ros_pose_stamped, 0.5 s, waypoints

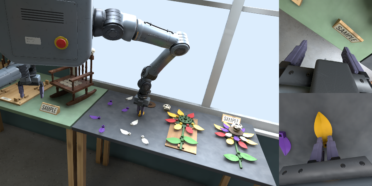R 236 -475 17, 0 0 -100, -47 -89 0, 13. L 250 170 123, 0 0 -100, 0 -100 0, 94. Base. Camera -874 -181 739, 87 -21 -45, -17 -98 13
right_pose: {position: {x: 0.2360, y: -0.4752, z: 0.0166}, orientation: {x: -0.971, y: 0.240, z: 0.001, w: 0.000}}
right_gripper: {position: 0.0131}
left_pose: {position: {x: 0.2499, y: 0.1698, z: 0.1231}, orientation: {x: 1.000, y: 0.000, z: 0.000, w: 0.000}}
left_gripper: {position: 0.0940}
base: {forward: 0.0000, left: 0.0000, turn_left: 0.000}

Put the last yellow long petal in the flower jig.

right_pose: {position: {x: 0.2273, y: -0.5086, z: 0.0575}, orientation: {x: -0.959, y: 0.284, z: 0.000, w: 0.000}}
right_gripper: {position: 0.0085}
left_pose: {position: {x: 0.2499, y: 0.1695, z: 0.1231}, orientation: {x: 1.000, y: 0.000, z: 0.000, w: 0.000}}
base: {forward: -0.0002, left: 0.0001, turn_left: 0.000}
